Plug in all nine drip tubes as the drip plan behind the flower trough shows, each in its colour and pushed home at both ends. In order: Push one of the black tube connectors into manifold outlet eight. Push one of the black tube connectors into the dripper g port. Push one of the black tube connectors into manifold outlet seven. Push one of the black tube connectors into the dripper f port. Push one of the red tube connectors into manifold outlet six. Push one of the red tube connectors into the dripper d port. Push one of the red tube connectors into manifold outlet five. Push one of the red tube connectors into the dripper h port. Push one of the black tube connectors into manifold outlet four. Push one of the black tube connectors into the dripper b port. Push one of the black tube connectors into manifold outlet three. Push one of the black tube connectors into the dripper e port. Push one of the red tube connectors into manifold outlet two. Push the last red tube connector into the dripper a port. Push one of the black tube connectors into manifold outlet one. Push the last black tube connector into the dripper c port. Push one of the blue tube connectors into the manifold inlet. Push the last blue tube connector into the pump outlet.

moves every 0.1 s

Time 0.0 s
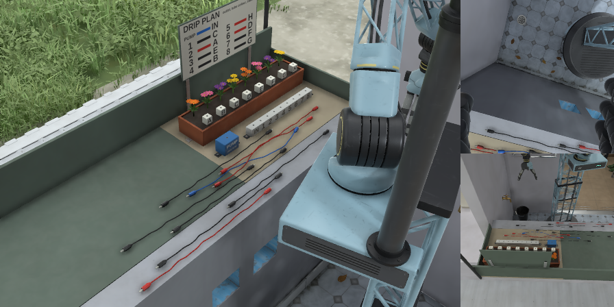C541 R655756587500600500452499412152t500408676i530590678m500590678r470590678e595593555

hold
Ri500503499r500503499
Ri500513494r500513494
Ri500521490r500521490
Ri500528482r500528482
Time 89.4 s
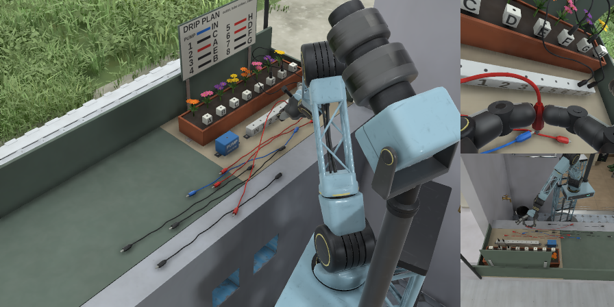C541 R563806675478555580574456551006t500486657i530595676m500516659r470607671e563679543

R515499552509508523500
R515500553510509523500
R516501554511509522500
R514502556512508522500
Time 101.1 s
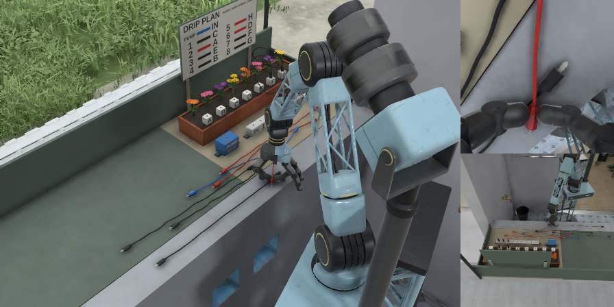C541 R543838598499599490599500487006t500480657i530603673m500509659r470598675e563677540

R502466508
R502474506
R501490503
hold
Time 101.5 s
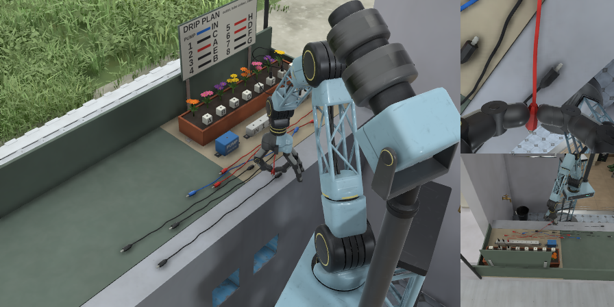C541 R543830601499599490599500487006t500480657i530601674m500509660r470595676e564673534

hold
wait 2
R500500500
hold
R500498500
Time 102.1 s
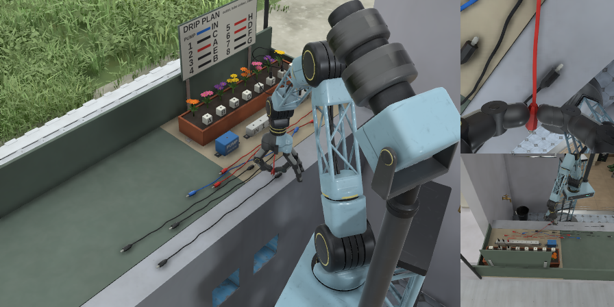C541 R543830601499599490599500487006t500480657i530601674m500509660r470595676e564673534

R501489503
R501477507502500501500
R500463513507499502500e512485474
R496453519512497504500
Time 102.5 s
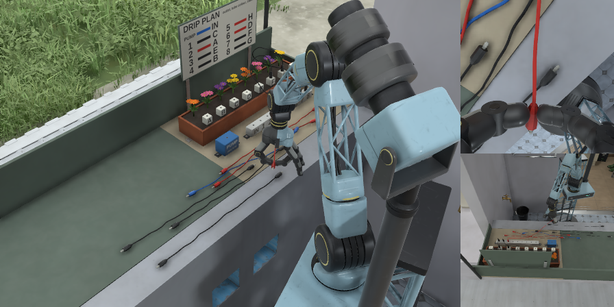C541 R544821604497600494599502488006t500480657i530601674m500509660r470595676e566670529

R488449528516496504500
R479449535519496505500
R472453540519496505500
R470455542519495505500
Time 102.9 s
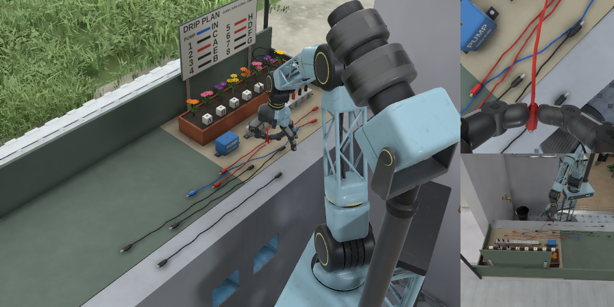C541 R536800618491598519599510495006t500480657i530601674m500509660r470595676e569664516

R467457543520495504500
R466459544521495504500
R466461545521495504500
R468462547521495504500
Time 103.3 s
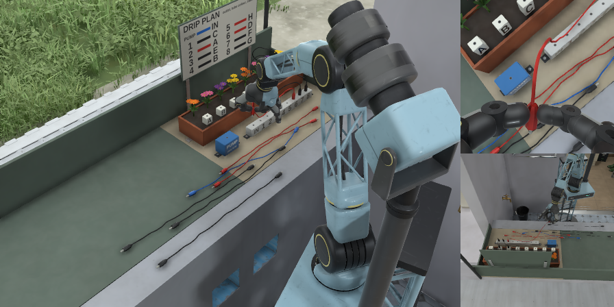C541 R522782637484588544599515506006t500480657i530601674m500509660r470595676e567663512

R471464550521496504500
R476467553522496503500
R485474558522496502500
R496483563522496502500
